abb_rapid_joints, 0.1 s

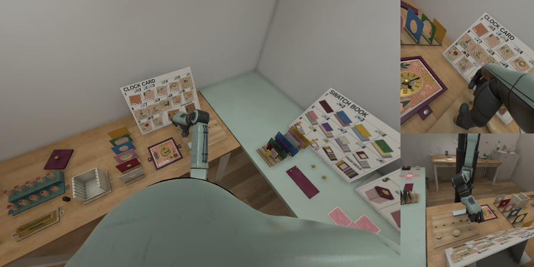R joints 19 17 91 32 -78 -47, 662 -67 55, 10 6 -99, 86 49 12, 28, tips 22 23 130, 22 87 131, 8 52 90, -13 49 80. Torso joints 664. Base. Camera 98 -21 832, 53 -17 -83, -30 -96 0
MoveAbsJ [19.0,16.6,91.3,32.3,-77.8,-46.8], vmax, fine, tool0;
g_MoveTo 27.8;
Set_thumb [22.0,23.0,130.2];
Set_index [22.0,87.3,131.1];
Set_middle [8.1,52.4,89.7];
Set_ring [-13.2,48.6,79.8];
Set_torso [664.1];
Set_base [0.0,0.0,0.0];

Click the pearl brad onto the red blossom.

MoveAbsJ [16.1,13.6,95.8,21.8,-73.2,-31.8], vmax, fine, tool0;
g_MoveTo 17.1;
Set_thumb [22.0,32.0,128.2];
Set_index [22.4,81.3,130.0];
Set_middle [8.1,53.0,89.8];
Set_ring [-13.2,49.0,79.1];
